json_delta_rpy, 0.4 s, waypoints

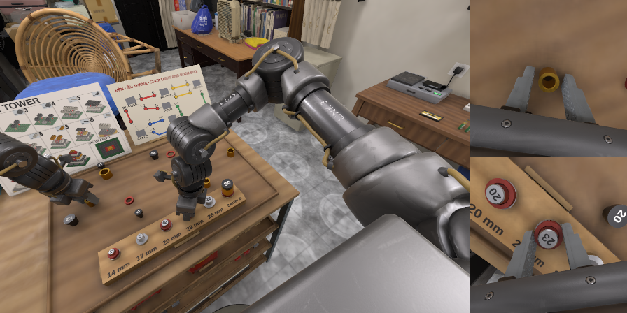R 453 -49 56, 10 18 -98, 87 -50 0, 34. L 662 235 33, 18 -11 -98, -50 -86 0, 36. Base. Camera 122 -38 593, 63 -33 -71, -46 -89 0

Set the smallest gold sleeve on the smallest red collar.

{"right": {"position": {"x": 0.2, "y": 0.0, "z": -0.9}, "rotation": {"roll": 0.5, "pitch": -0.1, "yaw": 0.3}, "grip": 0.41}, "left": {"position": {"x": 0.2, "y": 0.0, "z": -0.1}, "grip": 0.00}, "base": {"forward": 0.3, "left": 0.0, "turn_left": 0.0}}
